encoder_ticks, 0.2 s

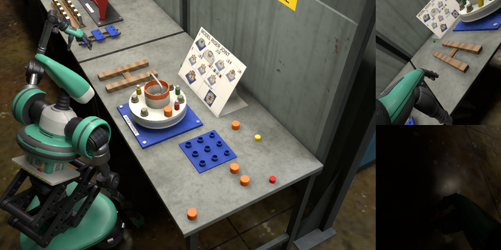R joints 25 6 -10 26 -29 -19 112, 262 -270 40, -9 39 -92, 26 -88 -39, 32, tips 12 35 125, 22 81 126, 4 82 126, -10 40 67, -21 39 60. L joints 116 44 -25 89 89 -115 -6, 577 249 966, -1 1 -100, -65 76 1, 96, tips 15 12 123, 23 -106 124, 7 -106 125, -10 -40 66, -22 -39 60. Torso joints 6. Base. Camera -705 -1278 2220, 60 38 -70, 53 -85 -1
2333,2114,1938,2344,1718,1836,3322,32,12,35,125,22,81,126,4,82,126,-10,40,67,-21,39,60,3365,2544,1761,3059,3056,740,1976,96,15,12,123,23,-106,124,7,-106,125,-10,-40,66,-22,-39,60,6,0,0,2048

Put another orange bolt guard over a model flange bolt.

2296,2123,1936,2415,1768,1806,3277,17,14,48,121,22,72,125,4,76,125,-10,40,67,-21,39,59,3365,2544,1761,3059,3056,740,1976,96,16,12,123,24,-106,124,7,-107,125,-10,-40,66,-21,-39,60,6,0,0,2048
